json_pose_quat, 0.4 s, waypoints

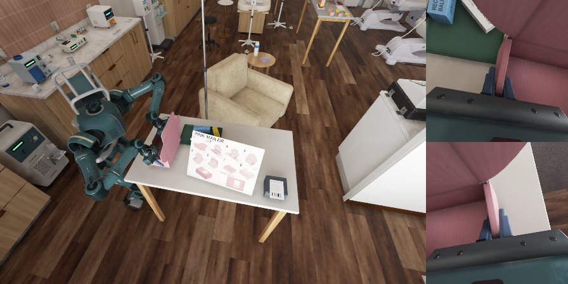R 464 -171 915, 55 -1 -84, -2 -100 0, 9. L 467 59 915, 55 -1 -83, -3 -100 -1, 9. Base. Camera 889 -787 1929, -10 64 -76, 99 16 0
{"right": {"position": [0.464, -0.171, 0.915], "rotation": [0.004, 0.958, -0.011, 0.287], "gripper": 0.009}, "left": {"position": [0.467, 0.059, 0.915], "rotation": [0.000, 0.958, -0.015, 0.287], "gripper": 0.009}, "base": [0.000, 0.000, 0.000]}

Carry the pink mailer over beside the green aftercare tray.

{"right": {"position": [0.450, -0.234, 0.905], "rotation": [0.007, 0.959, -0.014, 0.283], "gripper": 0.007}, "left": {"position": [0.457, -0.004, 0.905], "rotation": [0.002, 0.957, -0.021, 0.290], "gripper": 0.007}}
